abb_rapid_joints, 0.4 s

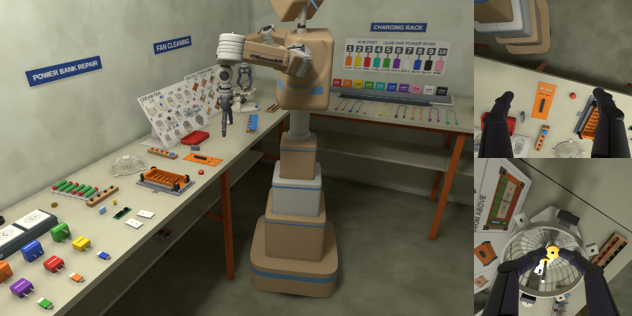R joints 101 56 -130 52 -68 24 -101, 387 -600 988, 0 0 -100, -99 -17 0, 17, tips 0 -17 145, 0 16 146. L joints 114 43 -116 128 -72 8 82, 314 277 1049, 1 0 -100, 0 100 0, 126, tips 0 75 146, 0 -74 147. Torso joints 615. Base. Camera -4 1596 1587, 19 -87 -46, -98 -19 -4
T_ROB_R: MoveAbsJ [101.3,55.9,-130.4,51.7,-68.4,23.8,-101.4], vmax, fine, tool0;
T_ROB_R: g_MoveTo 16.7;
T_ROB_R: Set_thumb [0.0,-17.4,145.5];
T_ROB_R: Set_index [0.0,15.8,146.1];
T_ROB_L: MoveAbsJ [114.2,42.8,-115.9,127.8,-72.0,7.7,82.2], vmax, fine, tool0;
T_ROB_L: g_MoveTo 126.1;
T_ROB_L: Set_thumb [0.0,74.6,146.0];
T_ROB_L: Set_index [0.0,-74.0,146.6];
Set_torso [615.0];
Set_base [0.0,0.0,0.0];

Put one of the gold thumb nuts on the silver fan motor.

T_ROB_R: MoveAbsJ [100.8,55.8,-130.5,51.0,-67.7,23.9,-101.4], vmax, fine, tool0;
T_ROB_R: g_MoveTo 1.8;
T_ROB_R: Set_thumb [0.0,-4.9,140.8];
T_ROB_R: Set_index [0.0,-2.2,138.7];
Set_base [0.0,-0.1,0.0];
